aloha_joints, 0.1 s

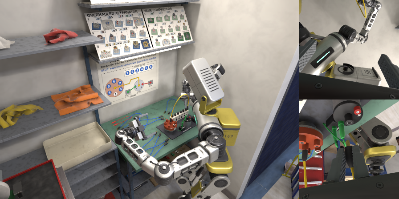R joints 49 138 -87 120 -38 77 46, 93 -414 175, -4 64 -77, -100 -9 -2, 14. L joints 82 33 -76 77 -16 92 -130, 388 38 344, -69 -71 -13, 41 -53 74, 110. Torso joints 410. Base. Camera 342 911 1043, 4 -86 -52, -100 -5 -1
[1.435, 0.571, -1.322, 1.350, -0.275, 1.602, -2.275, 1.00, 0.859, 2.415, -1.526, 2.088, -0.662, 1.347, 0.798, 0.12, 0.410, 0.000, 0.000, 0.000]

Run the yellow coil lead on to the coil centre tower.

[1.436, 0.570, -1.323, 1.349, -0.275, 1.601, -2.275, 1.00, 0.858, 2.407, -1.630, 2.132, -0.672, 1.241, 0.818, 0.00, 0.410, 0.000, 0.000, 0.000]
